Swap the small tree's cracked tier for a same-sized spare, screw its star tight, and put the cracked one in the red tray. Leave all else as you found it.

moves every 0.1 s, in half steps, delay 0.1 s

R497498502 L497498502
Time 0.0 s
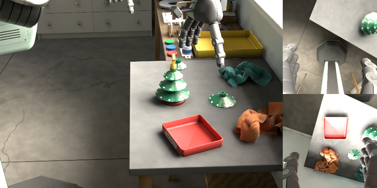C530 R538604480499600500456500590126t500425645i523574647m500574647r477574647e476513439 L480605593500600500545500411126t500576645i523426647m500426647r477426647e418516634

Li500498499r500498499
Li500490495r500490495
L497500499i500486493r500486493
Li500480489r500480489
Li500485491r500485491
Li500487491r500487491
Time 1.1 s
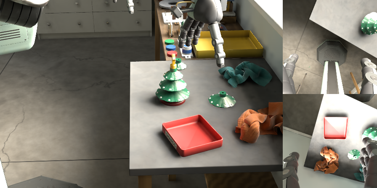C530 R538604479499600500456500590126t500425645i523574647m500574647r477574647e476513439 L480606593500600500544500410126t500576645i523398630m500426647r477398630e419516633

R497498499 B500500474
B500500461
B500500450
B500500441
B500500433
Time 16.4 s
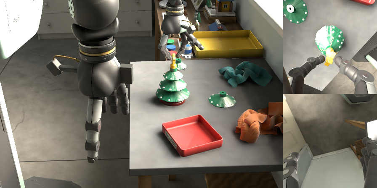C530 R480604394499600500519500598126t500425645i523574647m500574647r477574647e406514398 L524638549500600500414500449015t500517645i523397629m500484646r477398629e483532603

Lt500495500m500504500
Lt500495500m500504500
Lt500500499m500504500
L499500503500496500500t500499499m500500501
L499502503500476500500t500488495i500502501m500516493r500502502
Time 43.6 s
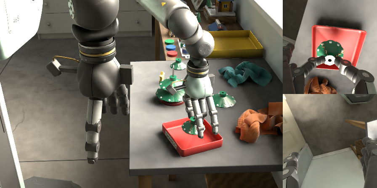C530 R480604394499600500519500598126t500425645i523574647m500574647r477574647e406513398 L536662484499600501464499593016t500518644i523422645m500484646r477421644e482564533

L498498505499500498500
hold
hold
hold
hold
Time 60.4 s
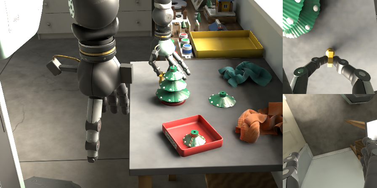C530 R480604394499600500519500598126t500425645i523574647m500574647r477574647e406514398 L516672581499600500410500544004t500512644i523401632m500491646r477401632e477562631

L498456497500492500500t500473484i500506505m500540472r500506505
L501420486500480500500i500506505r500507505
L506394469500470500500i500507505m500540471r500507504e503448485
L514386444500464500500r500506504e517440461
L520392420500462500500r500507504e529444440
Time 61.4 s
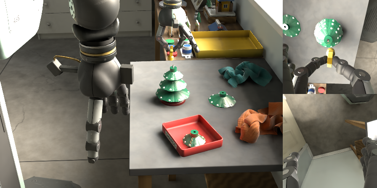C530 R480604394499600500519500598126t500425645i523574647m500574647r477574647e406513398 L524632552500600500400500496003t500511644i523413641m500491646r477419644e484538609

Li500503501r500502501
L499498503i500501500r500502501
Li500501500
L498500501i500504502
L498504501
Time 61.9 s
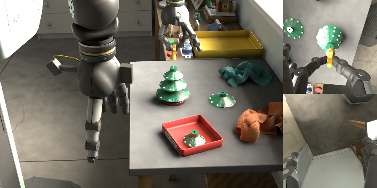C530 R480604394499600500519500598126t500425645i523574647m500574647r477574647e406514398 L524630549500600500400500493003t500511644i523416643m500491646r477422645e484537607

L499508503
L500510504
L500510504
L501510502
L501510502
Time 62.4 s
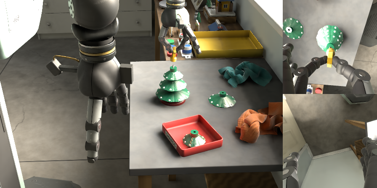C530 R480604394499600500519500598126t500425645i523574647m500574647r477574647e406514398 L525633549500600500400500493003t500511644i523420645m500491646r477422645e485539607

L499510503499500498500
L499510503
L497510502
L498510501
L498510501
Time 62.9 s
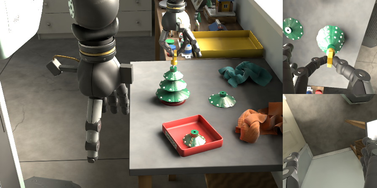C530 R480604394499600500519500598126t500425645i523574647m500574647r477574647e406514398 L525636549500600500400500493003t500511644i523420645m500491646r477422645e485541608

L498510501
L498510501
L499510503
L499508503
hold
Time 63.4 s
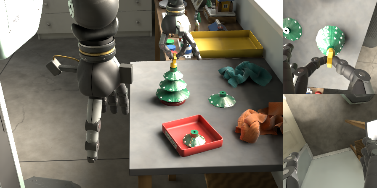C530 R480604394499600500519500598126t500425645i523574647m500574647r477574647e406513398 L525638549501600500400501493003t500511644i523420645m500491646r477422645e486542607

L501500502
hold
hold
hold
hold
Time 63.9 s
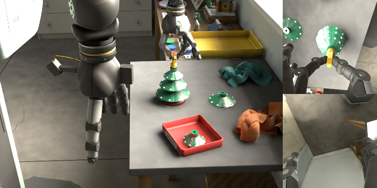C530 R480604394499600500519500598126t500425645i523574647m500574647r477574647e406514398 L525638549500600500400500493003t500511644i523420645m500491646r477422645e486542607

hold
hold
L497502502
L495504503498502501500
L494506501
L497506502501504502500
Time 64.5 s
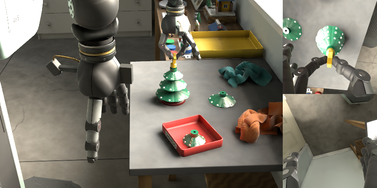C530 R480604394499600500519500598126t500425645i523574647m500574647r477574647e406514398 L525639549500600499400500494003t500511644i523420645m500491646r477422645e485542608

L498506501500530500500
L498506501500564500500
L498506501500586500500
L498508501500592500500
L498508501500592500500
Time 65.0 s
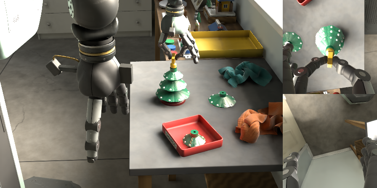C530 R480604394499600500519500598126t500425645i523574647m500574647r477574647e406514398 L525639549500600500408500540003t500511644i523420645m500491646r477422645e485541607

L497508502500592500500
L497508502500592500500
L497506502500592500500
L497508502500592500500
L497508504500592500500
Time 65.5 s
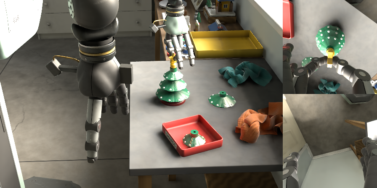C530 R480604394499600500519500598126t500425645i523574647m500574647r477574647e406514398 L525639549500600499470501595003t500511644i523420645m500491646r477422645e485538606

L497508504502594499500
L497508504502592499500
L496508505501592502500
L496508505500592500500
L496508505500592500500
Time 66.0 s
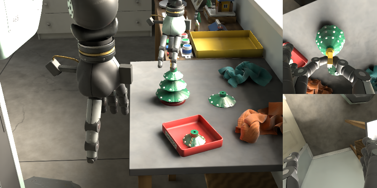C530 R480604394499600500519500598126t500425645i523574647m500574647r477574647e406514398 L525639549500600499552501585003t500511644i523420645m500491646r477422645e484534604

L497508506502592499500
L498510505502592499500
L498510505500592500500
L497508506500592500500
L498508505500592500500
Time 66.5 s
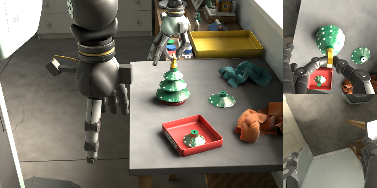C530 R480604394499600500519500598126t500425645i523574647m500574647r477574647e406514398 L525639549499600499598501518003t500511644i523420645m500491646r477422645e483531601

L498508505500592500500
L499508507499592498500
L498510505501592497500
L498508505501592497500
L501508506500592500500
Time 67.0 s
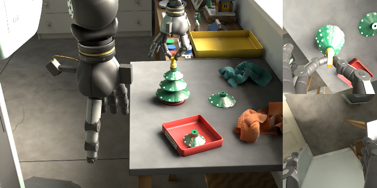C530 R480604394499600500519500598126t500425645i523574647m500574647r477574647e406513398 L524639549500600500578500437003t500511644i523420645m500491646r477422645e481526598

L501508506500592500500
L500508504499592498500
L498508505499592498500
L500508504500592500500
L500508504500592500500
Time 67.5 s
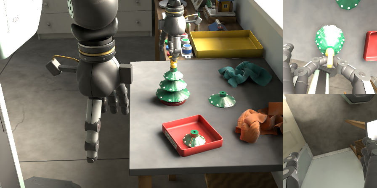C530 R480604394499600500519500598126t500425645i523574647m500574647r477574647e407514398 L524639549500600500505500400003t500511644i523420645m500491646r477422645e480522594

L500508504497592499500
L502506503497592499500
L502506503500592500500
L499508503500592500500
L499508503500580500500
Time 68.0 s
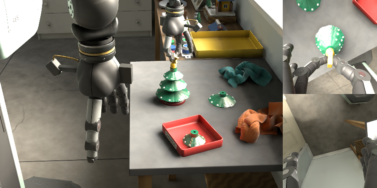C530 R480604394499600500519500598126t500425645i523574647m500574647r477574647e407514398 L524639549500600500423500436003t500511644i523420645m500491645r477422645e479521593

L499506503498548501500
L499506503498516501500
hold
hold
L498502501500500500500t500482491i500501500m500528484e509516509
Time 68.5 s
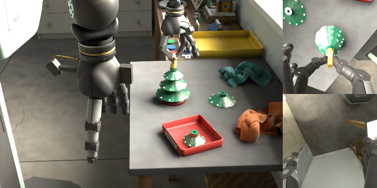C530 R480604394499600500519500598126t500425645i523574647m500574647r477574647e406514398 L524639549500600500411500454003t500511644i523420645m500491645r477422645e479521593

L498500501500498500500t500496498i500501500m500507497e508518514
L499498503500486500500t500501500i500499500m500501500e510522517
L498494501500466500500i500499500m500499500e512530525
L499486498500432500500t500500499e519556542
L500476500500402500500t500500499m500500499e517558543
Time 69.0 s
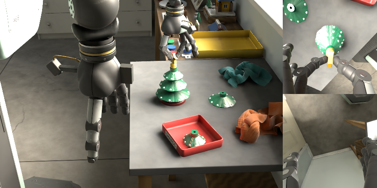C530 R480604394499600500519500598126t500425645i523574647m500574647r477574647e406514398 L525637549500600500427500432008t500514644i523420645m500488647r477422645e482529601

L500476504500388500500t500503499m500498499e511540528
L499480503500386500500t500506500i500491495m500494499r500490495e507522512
L497488502500386500500t500507500i500484490m500493500r500486492e506518506
L498496501500386500500t500505501i500484489m500495501r500486492e505514502
L498500501498388501500t500502501i500489492r500487491
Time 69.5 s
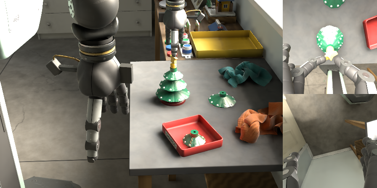C530 R480604394499600500519500598126t500425645i523574647m500574647r477574647e406513398 L525634549500600500523500403022t500521644i523407637m500482646r477410639e484536606

L498500501498386501500i500492493r500488491e507518501
L498500501501384502500i500494495
L498498501501386502500e504506495
L498498501500388500500r500498498e501498497
L497498502500386500500
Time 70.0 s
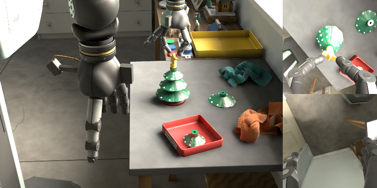C530 R480604394499600500519500598126t500425645i523574647m500574647r477574647e406513398 L525634549500600500593500463023t500521645i523398630m500481647r477399630e484538607

L497500502500386500500r500499499e501500497
L499500503500386500500
L498498501500386500500e502500495
L497500504498388501500e500496496
L498498501500384500500
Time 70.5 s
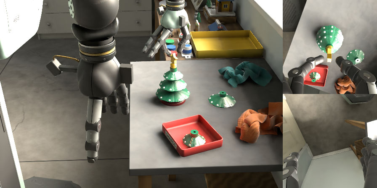C530 R480604394499600500519500598126t500425645i523574647m500574647r477574647e406514398 L525634549500600500578500563023t500521645i523398629m500481647r477398629e484538607

L498498501500384500500e505510497
L498500501500386500500e502500495
L498498501498386501500e499492494
L497498502498386501500
L497498504500386500500e503500496
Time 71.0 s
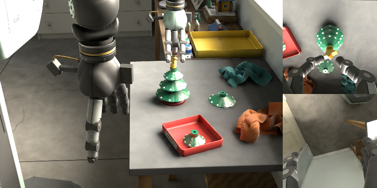C530 R480604394499600500519500598126t500425645i523574647m500574647r477574647e406514398 L525634549500600500482500598023t500521645i523398629m500481647r477397629e484539607

L497500504501386502500e502498495
L498500501500388500500e503502496
L498508501500386500500e503504496
L499514503500392500500e505510497
L498516501500426500500
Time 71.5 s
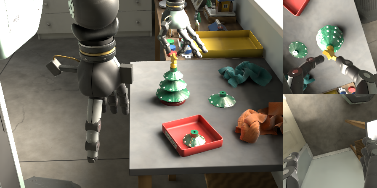C530 R480604394499600500519500598126t500425645i523574647m500574647r477574647e406513398 L525635549500600500405500532023t500521645i523398629m500481647r477397629e485539607

L498516501498462501500
hold
hold
L498498501
hold
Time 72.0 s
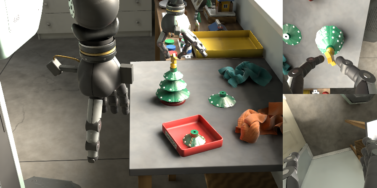C530 R480604394499600500519500598126t500425645i523574647m500574647r477574647e406513398 L525638549499600500400499506023t500521645i523398629m500481647r477397629e485542607

Lt500498500m500502500
L498498501501500497500t500495500m500505500
L497498499t500495500
Lt500495500m500505500
Lt500495500m500505500
Lt500499500m500505500
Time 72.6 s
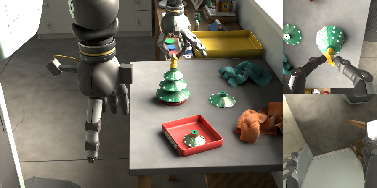C530 R480604394499600500519500598126t500425645i523574647m500574647r477574647e406513398 L525638549501600500400501506012t500516646i523398629m500487647r477397629e485541607

Lt500494498m500508497r500501501
Lt500483492i500504504m500524487r500505504
L497500502500504500500t500473485i500506505m500537475r500506505
L497500502500522500500t500472484i500506505m500538473r500506505
L498502501500548500500i500506505r500506505
L498502501500578500500i500506505m500537475r500506505e499486487
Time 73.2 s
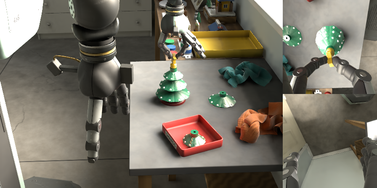C530 R480604394499600500519500598126t500425645i523574647m500574647r477574647e406513398 L525638549500600500403500524004t500512643i523404635m500491645r477404635e485541607

L498504501500602500500i500507505r500507505
L498506501502612499500r500507504
L498508501502612499500e498482485
L499508503500614500500i500504502r500505503e501494490
L499508503501614502500i500504502r500507504e503502494
